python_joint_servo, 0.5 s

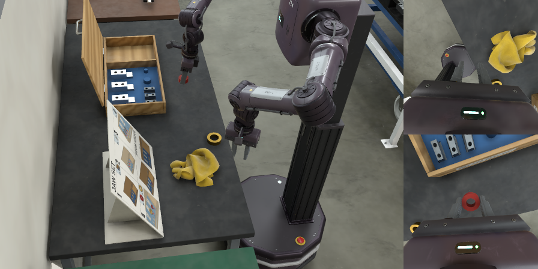R joints 71 53 -102 102 -59 -25 -34, 451 -240 111, 17 -3 -98, -20 -98 0, 40. L joints 89 66 -124 125 -61 -19 24, 315 261 147, 0 0 -100, 87 -50 -1, 32. Torso joints 928. Base. Camera 678 1366 1348, -14 -70 -70, -99 15 5
right.servo_j([1.237, 0.921, -1.780, 1.777, -1.031, -0.438, -0.596])
right.gripper.move(0.040)
left.servo_j([1.559, 1.152, -2.162, 2.182, -1.063, -0.336, 0.423])
left.gripper.move(0.032)
torso.move(0.928)
base.move(0.000, 0.000, 0.000)

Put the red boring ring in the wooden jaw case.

right.servo_j([1.268, 0.915, -1.749, 1.426, -1.009, -0.258, -0.731])
right.gripper.move(0.031)
left.servo_j([1.559, 1.153, -2.162, 2.183, -1.064, -0.336, 0.423])
